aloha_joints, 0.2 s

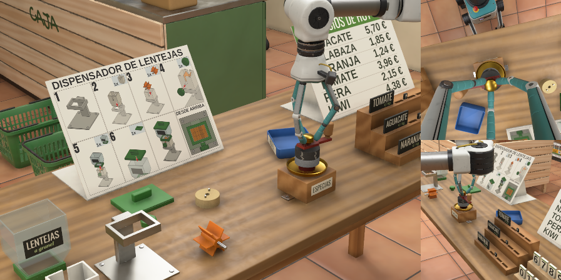R joints 97 36 -87 98 -88 94 -159, 518 -78 142, 0 0 -100, 76 65 0, 24, tips 0 -19 199, 16 10 199, -16 9 199. Torso joints 291. Camera -355 1088 818, 65 -63 -43, -71 -71 -3
[1.685, 0.632, -1.517, 1.707, -1.542, 1.638, -2.773, 0.14, 0.000, -0.019, 0.199, 0.016, 0.010, 0.199, -0.016, 0.009, 0.199, 0.291]

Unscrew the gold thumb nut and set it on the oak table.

[1.687, 0.631, -1.516, 1.707, -1.541, 1.640, -2.771, 0.05, 0.000, -0.013, 0.197, 0.008, 0.004, 0.196, -0.006, 0.004, 0.197, 0.291]
